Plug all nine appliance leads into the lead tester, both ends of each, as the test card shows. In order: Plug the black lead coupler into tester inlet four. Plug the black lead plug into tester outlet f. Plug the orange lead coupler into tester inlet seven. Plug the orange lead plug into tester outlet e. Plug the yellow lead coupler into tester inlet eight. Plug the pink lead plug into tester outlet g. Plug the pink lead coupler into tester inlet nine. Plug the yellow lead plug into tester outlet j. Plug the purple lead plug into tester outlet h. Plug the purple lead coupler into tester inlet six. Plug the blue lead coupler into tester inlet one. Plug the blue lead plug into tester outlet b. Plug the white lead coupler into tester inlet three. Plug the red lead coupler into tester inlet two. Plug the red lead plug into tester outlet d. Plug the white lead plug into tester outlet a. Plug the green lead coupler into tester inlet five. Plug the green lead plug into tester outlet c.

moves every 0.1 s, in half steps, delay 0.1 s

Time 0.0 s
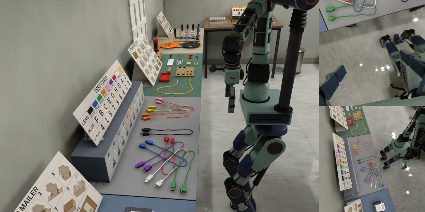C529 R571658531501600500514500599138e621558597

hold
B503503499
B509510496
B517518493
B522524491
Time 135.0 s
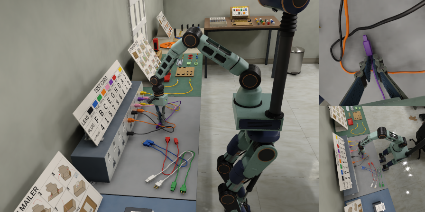C529 R490737629503600491417508555008e538599609

hold
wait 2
R505490507504498500500
R507478512511494502500
R507458512528484506500
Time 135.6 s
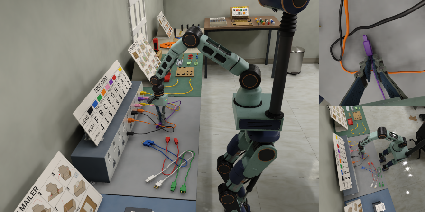C529 R491736630503600493416507554007e538598608

R505442507544476513500
R500434494549472522500
R495436487548470529500
R491438482543466535500
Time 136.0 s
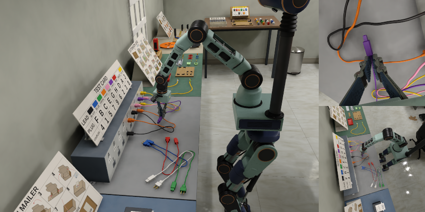C529 R492725631492598519409484539008e544586591

R490442478534460545500
R491448482526454552500e527488421
R490470495514454554500e492510479
R489494504502460551500e457528555
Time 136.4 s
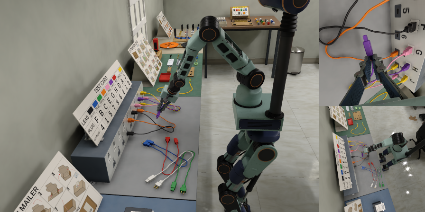C529 R490712628453581536414448504008e552580569

R494528517489468543500e426558603
R499558526477478535500e410592622
R507578523469492525500
R512582519468506512500
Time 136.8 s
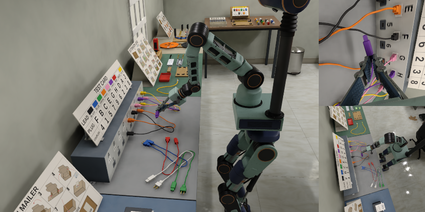C529 R488717631423561517437423490008e538592586

R513572512474512504500
R510556505482514503500
R507536502492510501500
R504522500497504499500
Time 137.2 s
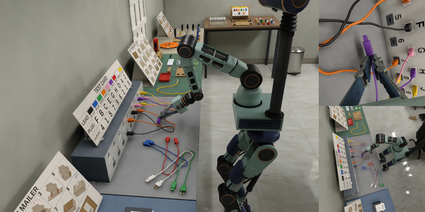C529 R490732634420558510442419510008e529609600

hold
R500504500
hold
hold
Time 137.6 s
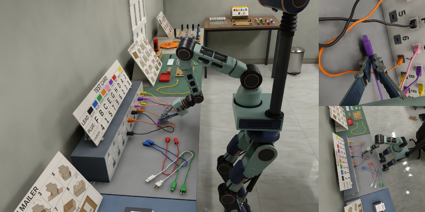C529 R491735634420559511442419512008e528611601

hold
R503498501500500500512
R504496500
R513490499
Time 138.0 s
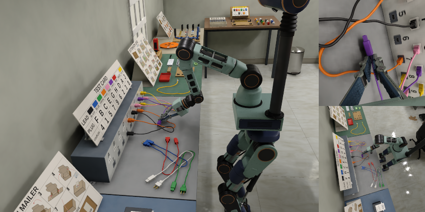C529 R491735633420559511442419512010e528611601

R521484498499500498500
R520476497496500484500
R514472497493500471500
R501476497491498459500e552410457
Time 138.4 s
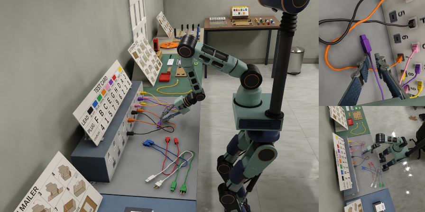C529 R494731633423563510438422513020e531605600

R490482497489498449500e558416467
R487484501491500450500e559430503
R490482508496502463500
R492488507496500474500e530476529
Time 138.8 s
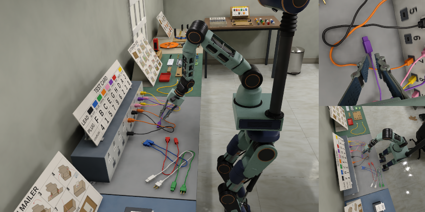C529 R493727632448586503416449518020e543587595

R491492504495500476500e513492517
R489492504496500478500
R490494502495500476500
R492498497484500476500
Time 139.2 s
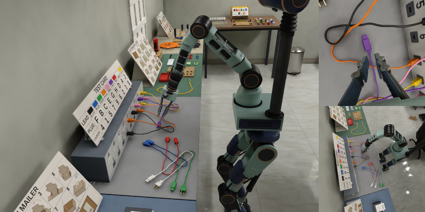C529 R491725633465594501408466519020e547584598

R490500491463500476500
R487500488448500475500
R486500486444500477500
R489498489456500485500
